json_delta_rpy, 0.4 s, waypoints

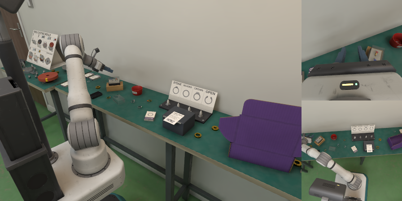R 508 548 908, 81 -11 -58, -13 -99 0, 38. Base. Camera -163 -683 1442, 56 67 -50, 76 -65 -3

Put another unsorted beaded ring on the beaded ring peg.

{"arm": {"position": {"x": -5.8, "y": 54.0, "z": -47.9}, "rotation": {"roll": 0.4, "pitch": 2.7, "yaw": 4.0}}, "base": {"forward": -0.1, "left": 0.0, "turn_left": 0.0}}
